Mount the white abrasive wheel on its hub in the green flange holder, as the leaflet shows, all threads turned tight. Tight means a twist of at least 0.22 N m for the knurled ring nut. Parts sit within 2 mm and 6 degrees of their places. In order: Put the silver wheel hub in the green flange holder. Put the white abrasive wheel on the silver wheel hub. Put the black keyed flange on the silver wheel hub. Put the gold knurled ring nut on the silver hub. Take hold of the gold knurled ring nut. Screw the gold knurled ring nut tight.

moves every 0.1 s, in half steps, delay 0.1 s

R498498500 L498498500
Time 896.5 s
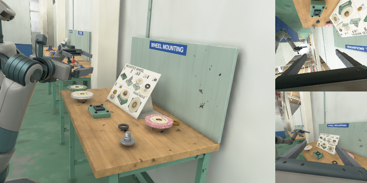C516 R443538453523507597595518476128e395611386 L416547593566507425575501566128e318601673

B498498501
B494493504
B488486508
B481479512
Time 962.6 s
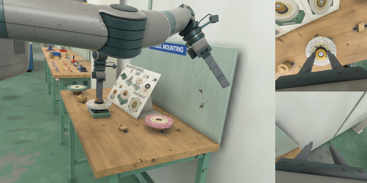C516 R579541428563576485476500403074e490504368 L451605553500600500549500413055e408469579

L497498497500350500500
L497498497499352499500
L497498497499352499500
L499498499500352500500
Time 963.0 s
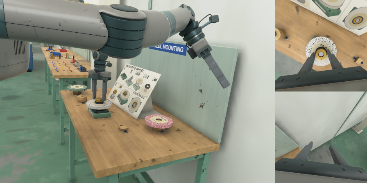C516 R579541428563576485476500403074e490504368 L451605553500600500597499477055e405471580

L499498499500350500500
L497498497500350500500
L497498497500350500500
L497498497500352500500
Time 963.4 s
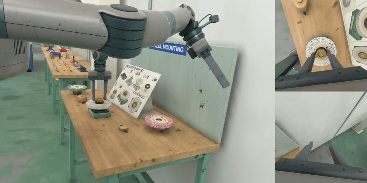C516 R579541428563576485476500403074e490504368 L451605553500600500582500557055e403473581

L499498499500352500500
L497498500500352500500
L499498499501350499500
L497498497501350499500
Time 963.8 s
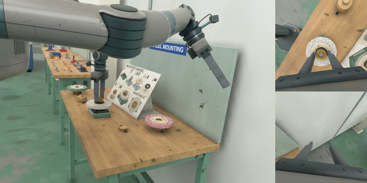C516 R579541428563576485476500403074e490504368 L451605553500600500514500599055e401475582

L497498497499350499500
L497498497499352499500
L496498499499352499500
L499498499500352500500
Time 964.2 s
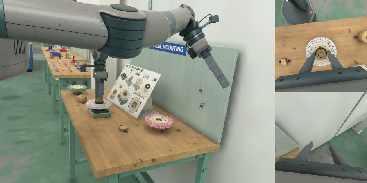C516 R579541428563576485476500403074e490504368 L451605553501600500437501578055e399476582

L499498499500350500500
L499498499500350500500
L497498497500350500500
L497498497500356500500
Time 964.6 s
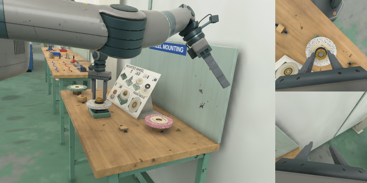C516 R579541428563576485476500403074e490504368 L451605553501600500400501506055e398478582

L497498497500382500500
L497498497500414500481
hold
L499496499500490500500
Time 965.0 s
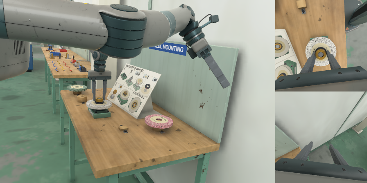C516 R579541428563576485476500403074e490504368 L451605553501600500412501453045e397478582

L497498497500544500500
L497498497500592500500
L497498497500624500500
L497498497500640500500
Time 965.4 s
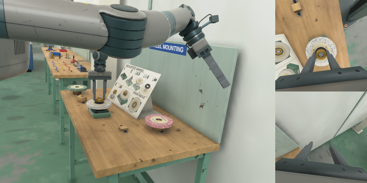C516 R579541428563576485476500403074e490504368 L451605553500600500401500488045e398478582

L497498497501644499500
L497498497501646499500
L497498497501646499500
L497498497500648500500
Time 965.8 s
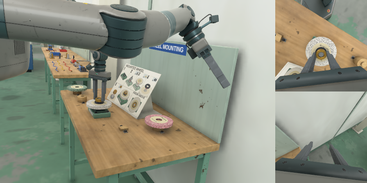C516 R579541428563576485476500403074e490504368 L451606553500600500422500563045e399477582

L497498497500648500500
L497498497500648500500
L497498497500648500500
L497498497500648500500
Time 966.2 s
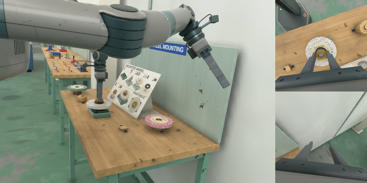C516 R579541428563576485476500403074e490504368 L451606553500600500493500600045e401475582

L497498497500646500500
L497498497500646500500
L497498497500646500500
L497498497501648499500
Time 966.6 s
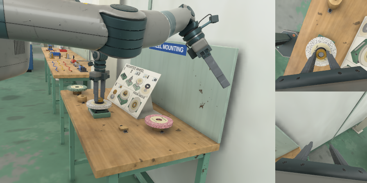C516 R579541428563576485476500403074e490504368 L451606553500600500567500574045e402474581

L497498497501648499500
L497498497501648499500
L497498497501648501500
L497498497501648501500
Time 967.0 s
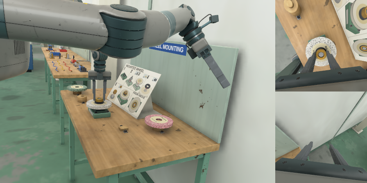C516 R579541428563576485476500403074e490504368 L451606553501600500600499501045e405472580

L497498497501646501500
L497498497500646500500
L497498497501646499500
L496498496501648499500
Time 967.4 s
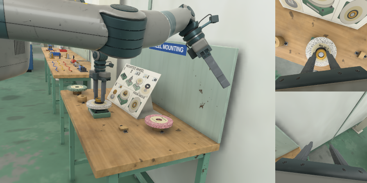C516 R579541428563576485476500403074e490504368 L451606553500600500570500428045e408470580

L496498496501648499500e520492494
L497498497500644500500
L497498497501622501500
L497498497501594501500
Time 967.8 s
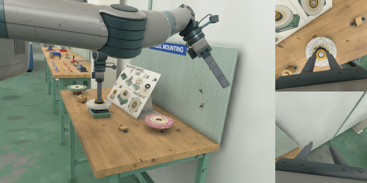C516 R579541428563576485476500403074e490504368 L451606553501600500499500400045e411467578

L497496497500556500500
L496496499500528500500
hold
hold
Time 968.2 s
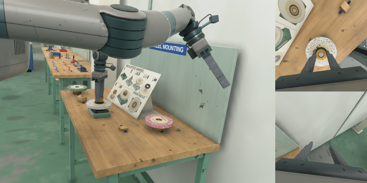C516 R579541428563576485476500403074e490504368 L451606553500600500474500403045e412466578

hold
hold
L497496497500456500510
L497496497500410500500
L497498497500372500500
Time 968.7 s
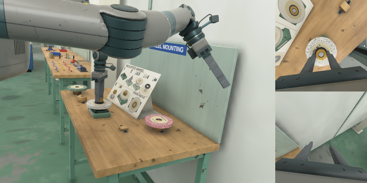C516 R579541428563576485476500403074e490504368 L451606553500600500485500401055e411467578

L497498497500358500500
L497500497500352500500
L499498499500352500500
L497498497500352500500
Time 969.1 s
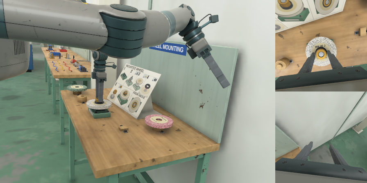C516 R579541428563576485476500403074e490504368 L451606553500600500558500419055e407470580

L497498497500352500500
L497498497500350500500
L497498497499350499500
L499498499499350499500
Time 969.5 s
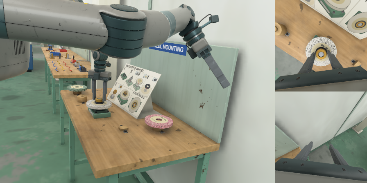C516 R579541428563576485476500403074e490504368 L451606553500600500599500488055e404473581

L499498499500352500500
L499498499500352500500
L497498497500352500500
L497498497500350500500
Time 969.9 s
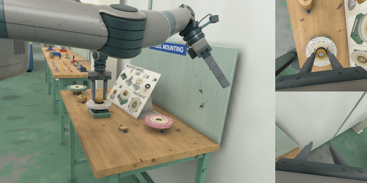C516 R579541428563576485476500403074e490504368 L451606553500600500576500565055e402474581

L496498499500350500500
L499498499500352500500
L499498499501352499500
L499498499501352499500
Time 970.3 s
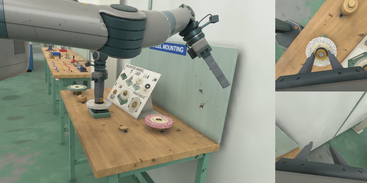C516 R579541428563576485476500403074e490504368 L451606553500600500504500600055e400476582

L497498497500350500500
L497498497499350499500
L497498497499350499500
L499498499500352500500
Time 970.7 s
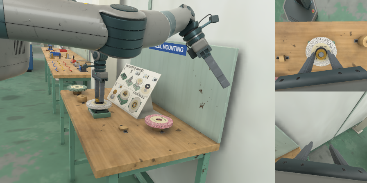C516 R579541428563576485476500403074e490504368 L451606553500600500429500570055e399477582

L499496499500352500500
L499498499500352500500
L497498497500356500500
L497498497500382500500
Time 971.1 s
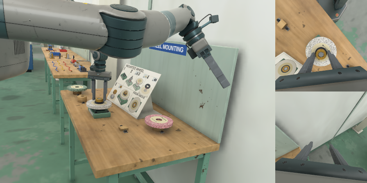C516 R579541428563576485476500403074e490504368 L451606553501600500400501496055e398478582

L496498499500414500481
hold
L496498499500488500500
L496498499500542500500
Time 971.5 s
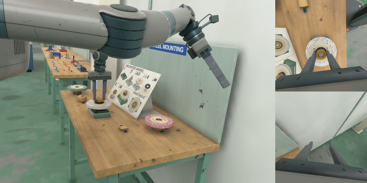C516 R579541428563576485476500403074e490504368 L451606553500600500412500452046e397479582

L496498499500590500500
L496498499501626499500
L497498497501640499500
L497498497501646499500
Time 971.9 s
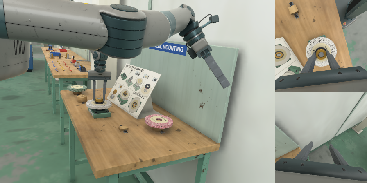C516 R579541428563576485476500403074e490504368 L451606553500600500400500497046e398478582

L497498497500648500500
L497498497500648500500
L497498497501648499500
L497498497501646499500
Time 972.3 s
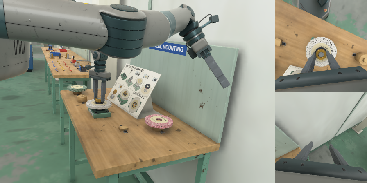C516 R579541428563576485476500403074e490504368 L451606553500600500429500570046e400477582

L497498497501646499500
L497498497500646500500
L497498497500648500500
L497498497501648501500
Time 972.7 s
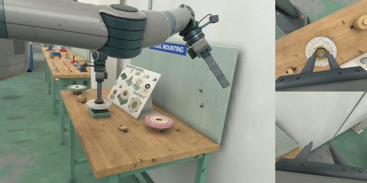C516 R579541428563576485476500403074e490504368 L451606553501600500502500600046e401475582

L497498497501648501500
L497498497501648501500
L497498497500648500500
L497498497501648499500e510496499
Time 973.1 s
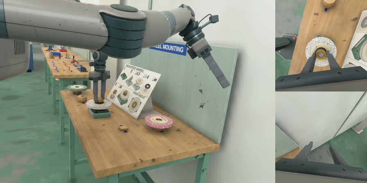C516 R579541428563576485476500403074e490504368 L451606553500600500575500566046e403473581

L497498497501646499500
L497498497501646499500
L497498497501646501500
L497498497501648501500
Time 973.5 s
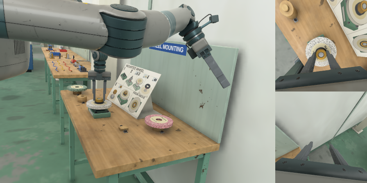C516 R579541428563576485476500403074e490504368 L451606553501600500600499491046e405472581

L497498497501648501500
L496498496500648500500
L496498496500648500500
L496498496500646500500
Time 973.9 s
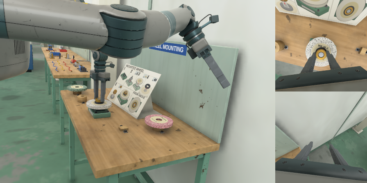C516 R579541428563576485476500403074e490504368 L451606553501600500562500421046e408470580

L496498496500642500500
L496498496500622500500
L496498496500594500500
L494498497500558500500
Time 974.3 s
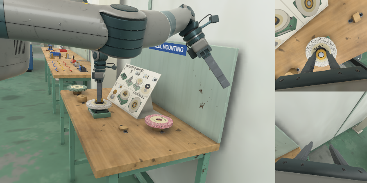C516 R579541428563576485476500403074e490504368 L451606553501600500492500400046e411467578

hold
hold
hold
hold
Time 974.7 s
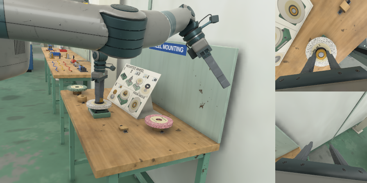C516 R579541428563576485476500403074e490504368 L451606553501600500474500404046e412467578

hold
L496498499500454500510
L496498499500408500500
L497496497500370500500
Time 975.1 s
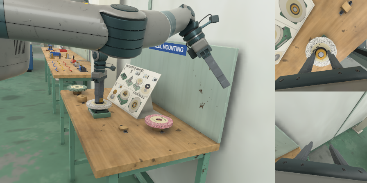C516 R579541428563576485476500403074e490504368 L451606553500600500492500400056e411468579

L499498499500356500500
L499498499500352500500
L499498499500350500500
L497498497500350500500
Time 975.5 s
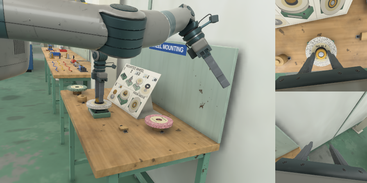C516 R579541428563576485476500403074e490504368 L451606553500600500567500425056e407471580

L497498497499350499500
L497498497499350499500
L497498497499350499500
L497498497500350500500
